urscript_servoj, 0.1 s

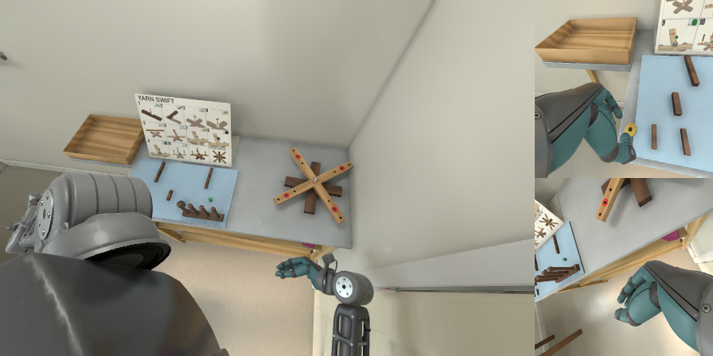R joints 14 14 -49 99 60 -88 54, 252 79 172, -87 36 -33, 46 37 -80, 10, tips 15 34 125, 21 59 125, 4 59 125, -12 60 122. L joints -50 21 72 30 108 -56 -47, -238 687 29, 35 -28 -89, -17 -96 24, 17, tips 17 -24 106, 17 -69 107, 6 -44 74, -10 -40 66. Torso joints 553. Base. Head 61 62. Camera 192 56 878, 23 41 -88, 87 -49 0
servoj([0.2385, 0.2477, -0.8517, 1.7242, 1.0513, -1.5408, 0.9494]) # right
rq_move(228) # right
set_thumb([0.015, 0.034, 0.125]) # right
set_index([0.021, 0.059, 0.125]) # right
set_middle([0.004, 0.059, 0.125]) # right
set_ring([-0.012, 0.060, 0.122]) # right
servoj([-0.8813, 0.3720, 1.2559, 0.5319, 1.8798, -0.9726, -0.8214]) # left
rq_move(209) # left
set_thumb([0.017, -0.024, 0.106]) # left
set_index([0.017, -0.069, 0.107]) # left
set_middle([0.006, -0.044, 0.074]) # left
set_ring([-0.010, -0.040, 0.066]) # left
set_torso([0.553])
set_base([0.000, 0.000, 0.0000])
set_head([1.0574, 1.0807])

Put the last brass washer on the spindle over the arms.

set_thumb([0.015, 0.034, 0.124]) # right
set_index([0.021, 0.060, 0.125]) # right
set_ring([-0.013, 0.060, 0.122]) # right
servoj([-0.8229, 0.3991, 1.2574, 0.4441, 1.8787, -0.9584, -0.8879]) # left
rq_move(211) # left
set_thumb([0.016, -0.025, 0.106]) # left
set_index([0.017, -0.070, 0.107]) # left
set_middle([0.006, -0.044, 0.075]) # left
set_ring([-0.010, -0.040, 0.067]) # left
set_base([0.000, 0.000, 0.0001])
set_head([1.0564, 1.0807])
